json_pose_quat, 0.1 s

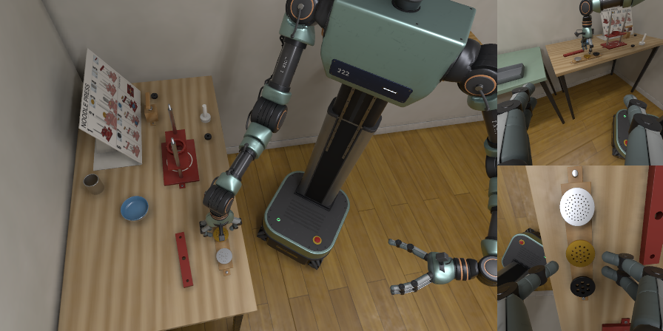R 562 -226 65, 0 0 -100, 64 -77 0, 61, tips 0 -40 139, 12 39 140, -12 39 140. L 445 302 214, 29 -86 -41, -96 -27 -11, 126, tips 0 75 145, 12 -74 147, -12 -74 147. Base. Camera 913 21 1152, -49 -23 -84, -49 87 5
{"right": {"position": [0.562, -0.226, 0.065], "rotation": [0.002, -0.941, -0.340, 0.000], "gripper": 0.061, "thumb": [0.000, -0.040, 0.139], "index": [0.012, 0.039, 0.140], "middle": [-0.012, 0.039, 0.140]}, "left": {"position": [0.445, 0.302, 0.214], "rotation": [0.288, 0.651, -0.531, 0.459], "gripper": 0.126, "thumb": [0.000, 0.075, 0.145], "index": [0.012, -0.074, 0.147], "middle": [-0.012, -0.074, 0.147]}, "base": [0.000, 0.000, 0.000]}

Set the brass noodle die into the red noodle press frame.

{"right": {"position": [0.561, -0.226, 0.059], "gripper": 0.062}, "left": {"rotation": [0.287, 0.651, -0.532, 0.459]}}
